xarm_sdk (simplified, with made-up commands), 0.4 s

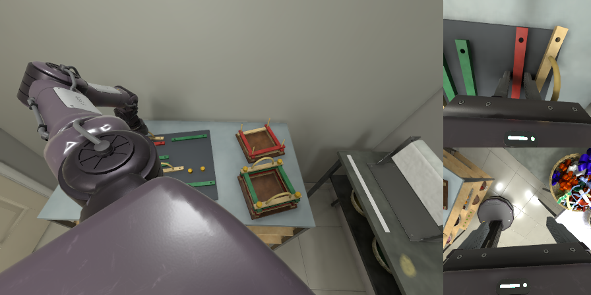R 380 -342 415, 0 0 -100, 0 -100 0, 110. L 159 727 20, 0 0 -100, 54 84 0, 26. Base. Head 50 52. Camera 101 60 695, 39 47 -79, 77 -64 0
right.set_servo_cartesian([380.0, -341.6, 414.8, -180.0, 0.1, 0.0])
right.set_gripper_position(850)
left.set_servo_cartesian([159.1, 726.9, 19.9, 180.0, 0.2, 147.6])
left.set_gripper_position(197)
base.move(0.0, 0.0, 0.0)
head.move(50.1, 51.9)

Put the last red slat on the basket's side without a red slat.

right.set_servo_cartesian([380.1, -341.6, 414.7, -179.9, 0.2, 0.0])
left.set_servo_cartesian([158.9, 727.2, 19.8, 180.1, 0.1, 147.6])
left.set_gripper_position(0)
base.move(0.1, 0.0, 0.0)
head.move(50.0, 51.9)
